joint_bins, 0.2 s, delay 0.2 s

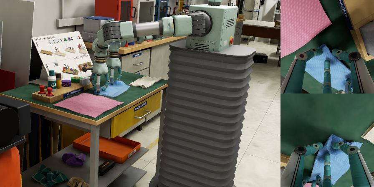R joints 73 -8 -92 48 -131 95 31, 559 76 826, 0 0 -100, -100 3 0, 30, tips 0 -23 147, 20 12 147, -20 12 147. L joints 81 37 -106 85 -119 80 25, 539 241 825, 1 0 -100, 100 -4 1, 31, tips 0 23 146, 20 -12 147, -20 -12 147. Torso joints 403. Base. Camera -467 1701 1382, 44 -85 -31, -88 -47 6

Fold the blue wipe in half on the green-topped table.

131 131 128 136 128 131 131 55 128 128 128 128 128 128 128 128 128 131 129 128 131 128 131 128 55 128 128 128 128 128 128 128 128 128 128 128 128 128
